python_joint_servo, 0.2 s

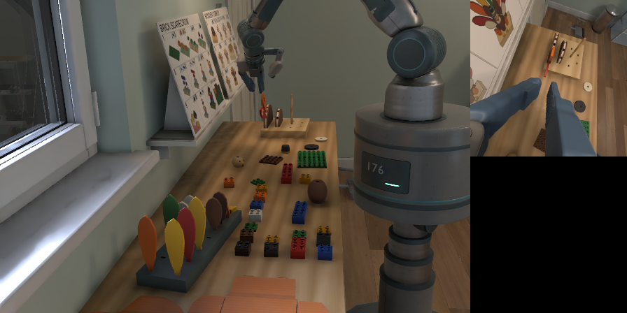R joints 78 35 107 -59 38 -66, 24 -604 222, -47 -34 -82, -59 81 0, 15. Torso joints 193. Base. Camera 1299 702 569, -63 -71 -31, -74 67 -4
arm.servo_j([1.363, 0.616, 1.861, -1.028, 0.662, -1.152])
arm.gripper.move(0.015)
torso.move(0.193)
base.move(0.000, 0.000, 0.000)

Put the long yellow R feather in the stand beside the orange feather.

arm.servo_j([1.263, 0.579, 1.927, -1.006, 0.701, -1.072])
